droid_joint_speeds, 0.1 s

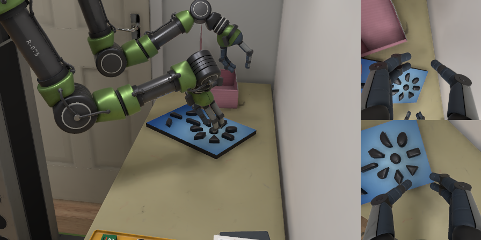R joints -29 15 92 41 -96 75, 513 105 902, 30 21 -93, 69 -72 6, 36, tips 0 -27 145, 12 26 146, -12 26 147. L joints 25 7 114 29 -68 136, 585 389 991, 36 11 -93, 90 -31 31, 40, tips 0 29 146, 12 -28 146, -12 -28 147. Torso joints 664. Base. Camera 599 -1012 1487, -14 88 -46, 99 16 0

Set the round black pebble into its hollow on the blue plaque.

[0.03, -0.04, 0.05, -0.01, 0.00, -0.04, 0.71, 0.000, 0.000, 0.000, 0.000, 0.000, 0.000, 0.000, 0.000, 0.000, 0.00, 0.00, 0.00, 0.00, 0.00, 0.00, 0.68, 0.000, 0.000, 0.000, 0.000, 0.000, 0.000, 0.000, 0.000, 0.000, 0.000, 0.000, 0.000, 0.00]
